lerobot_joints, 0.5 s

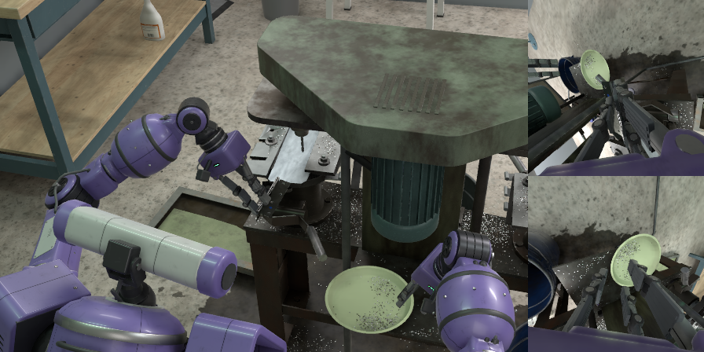R joints -15 88 68 106 110 -77 35, 565 -443 136, 26 33 -91, 35 85 40, 33. L joints 121 55 -43 93 101 -87 60, 698 -55 224, -3 -56 -83, 8 82 -56, 7. Torso joints 13. Camera -425 -532 1287, 72 29 -63, 32 -95 -8
{"right_j1.pos": -14.7, "right_j2.pos": 88.4, "right_j3.pos": 68.2, "right_j4.pos": 105.5, "right_j5.pos": 110.4, "right_j6.pos": -76.9, "right_j7.pos": 34.6, "right_grip.pos": 26, "left_j1.pos": 120.9, "left_j2.pos": 54.8, "left_j3.pos": -42.5, "left_j4.pos": 92.6, "left_j5.pos": 100.7, "left_j6.pos": -87.1, "left_j7.pos": 60.3, "left_grip.pos": 5, "t1.pos": 13.5}

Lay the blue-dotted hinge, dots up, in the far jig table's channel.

{"right_j1.pos": -12.2, "right_j2.pos": 89.1, "right_j3.pos": 53.5, "right_j4.pos": 102.8, "right_j5.pos": 119.0, "right_j6.pos": -54.6, "right_j7.pos": 39.1, "right_grip.pos": 20, "left_j1.pos": 123.9, "left_j2.pos": 50.6, "left_j3.pos": -42.9, "left_j4.pos": 72.9, "left_j5.pos": 99.5, "left_j6.pos": -87.9, "left_j7.pos": 50.5, "left_grip.pos": 0, "t1.pos": 12.8}
